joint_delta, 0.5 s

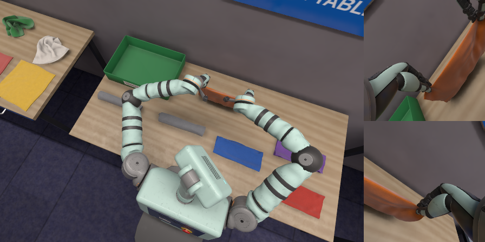R joints 137 54 -108 101 102 -82 117, 603 -107 223, 11 -3 -99, 96 -25 11, 0, tips 13 31 105, 18 41 105, 4 41 105. L joints 92 54 -48 104 91 -103 85, 603 105 223, 12 -2 -99, -97 21 -12, 0, tips 10 -34 106, 18 -40 105, 2 -42 106. Torso joints 155. Base. Camera 83 13 1122, 32 13 -94, 38 -93 0

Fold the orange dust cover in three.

R500519480617484496601501t501521492i498487494m499495497 L465535475614517484589501t505477492i499512494m502508496 B500500500
